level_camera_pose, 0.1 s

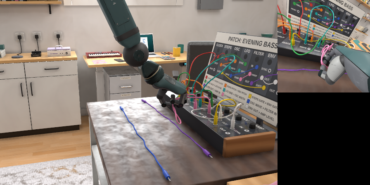R 113 308 864, 4 95 30, 99 0 -12, 0, tips 18 37 105, 20 49 106, 6 45 63. Camera 1188, 0 28 96, 100 1 0
R528577466504595530599500488000t500500500i500500500m500500500

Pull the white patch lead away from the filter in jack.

R528578466504595530599500488000t502517491i503486489m500499501
